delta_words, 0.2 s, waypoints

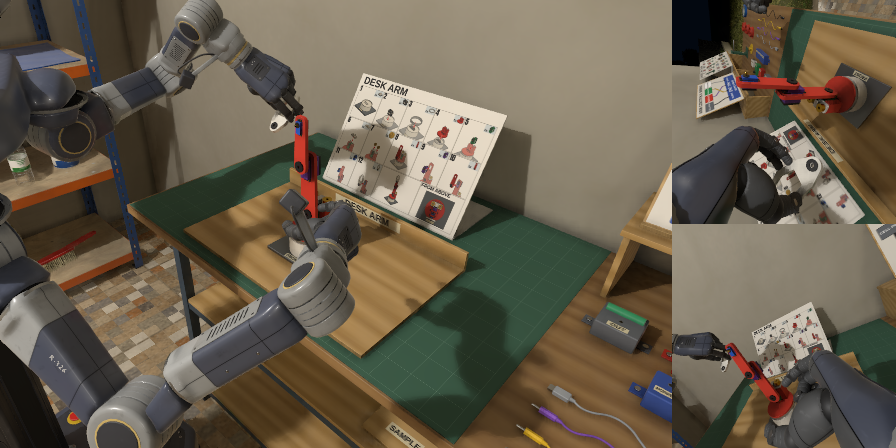R -32 417 659, -52 34 78, 80 -14 59, 32, tips 15 14 124, 15 79 125, 6 43 74, -10 40 66, -22 39 60. L -98 374 1006, 33 74 58, -75 -17 64, 35, tips 16 -21 125, 24 -70 126, 6 -73 125, -10 -43 56, -22 -41 51. Base. Camera 657, 2 55 84, 100 -3 0

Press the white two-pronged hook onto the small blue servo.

R right 12 up 23 away 51 tipaway 4 ccw 5 tipleft 6 open 1t501499500i499500500m500500500r500500500l500500500 L left 1 up 51 near 21 tipaway 7 ccw 1 tipright 6 close 15t502485497i499508498m500505499r500500500l501501501 B500500500
